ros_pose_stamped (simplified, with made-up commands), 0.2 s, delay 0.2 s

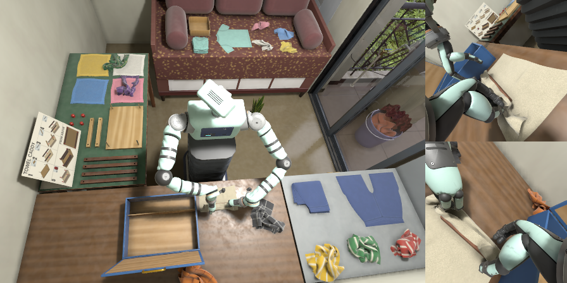R 457 -41 73, -35 -1 -94, 94 0 -35, 50, tips 12 8 105, 17 71 106, 4 71 106. L 459 96 40, 0 0 -100, 4 100 0, 0, tips 12 -37 102, 18 -44 105, 3 -45 103. Base. Camera 760 -206 1580, -44 13 -89, 10 99 9
right_pose: {position: {x: 0.4572, y: -0.0414, z: 0.0734}, orientation: {x: -0.695, y: -0.697, z: 0.127, w: 0.122}}
right_gripper: {position: 0.0505}
right_thumb: {thumb_x: 0.0122, thumb_y: 0.0078, thumb_z: 0.1046}
right_index: {index_x: 0.0175, index_y: 0.0707, index_z: 0.1055}
right_middle: {middle_x: 0.0035, middle_y: 0.0710, middle_z: 0.1055}
left_pose: {position: {x: 0.4594, y: 0.0962, z: 0.0402}, orientation: {x: 0.020, y: 1.000, z: 0.001, w: 0.000}}
left_gripper: {position: 0.0000}
left_thumb: {thumb_x: 0.0121, thumb_y: -0.0365, thumb_z: 0.1024}
left_index: {index_x: 0.0176, index_y: -0.0442, index_z: 0.1047}
left_middle: {middle_x: 0.0035, middle_y: -0.0447, middle_z: 0.1033}
base: {forward: 0.0000, left: 0.0000, turn_left: 0.000}

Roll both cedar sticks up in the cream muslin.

right_pose: {position: {x: 0.4555, y: -0.0405, z: 0.0451}, orientation: {x: -0.695, y: -0.697, z: 0.126, w: 0.122}}
right_thumb: {thumb_x: 0.0123, thumb_y: 0.0076, thumb_z: 0.1046}
right_index: {index_x: 0.0175, index_y: 0.0702, index_z: 0.1055}
right_middle: {middle_x: 0.0036, middle_y: 0.0711, middle_z: 0.1055}
left_pose: {position: {x: 0.4594, y: 0.0961, z: 0.0402}, orientation: {x: 0.020, y: 1.000, z: 0.002, w: 0.000}}
left_thumb: {thumb_x: 0.0141, thumb_y: -0.0459, thumb_z: 0.0983}
left_index: {index_x: 0.0169, index_y: -0.0361, index_z: 0.1013}
left_middle: {middle_x: 0.0036, middle_y: -0.0431, middle_z: 0.1024}
base: {forward: 0.0000, left: 0.0001, turn_left: 0.000}
